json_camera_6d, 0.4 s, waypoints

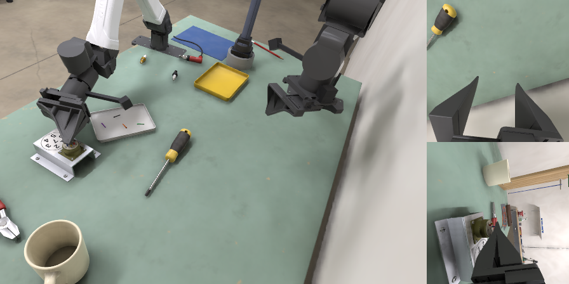R -307 -6 609, -19 82 -54, 11 -53 -84, 0. L 157 -74 649, -22 73 65, 90 -10 42, 75. Camera 555, 15 -68 -71
{"right": {"position": [-0.307, -0.006, 0.609], "rotation": [0.976, 0.218, -0.007, 0.112, -0.526, -0.843], "gripper": 0.000}, "left": {"position": [0.157, -0.074, 0.649], "rotation": [-0.371, -0.676, 0.637, 0.901, -0.097, 0.423], "gripper": 0.075}}

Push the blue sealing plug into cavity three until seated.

{"right": {"position": [-0.308, -0.001, 0.613], "rotation": [0.976, 0.218, -0.007, 0.112, -0.526, -0.843], "gripper": 0.000}, "left": {"position": [0.157, -0.074, 0.649], "rotation": [-0.370, -0.676, 0.638, 0.902, -0.096, 0.421], "gripper": 0.075}}
